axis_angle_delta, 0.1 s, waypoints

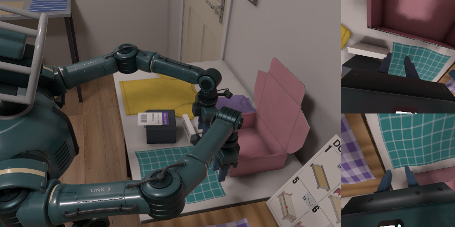R 573 -102 88, -1 -1 -100, 0 100 -1, 36. L 587 98 89, -2 -1 -100, 0 -100 1, 35. Base. Camera 249 -710 830, 20 76 -61, 97 -23 3

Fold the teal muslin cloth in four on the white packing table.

right position: 0.8 0.3 -1.5; rotation: 0.76 -0.64 0.13 0.9; gripper: 3.6
left position: 0.2 -0.4 -1.5; rotation: 0.35 -0.93 -0.08 1.0
base: 0.0 0.0 0.0
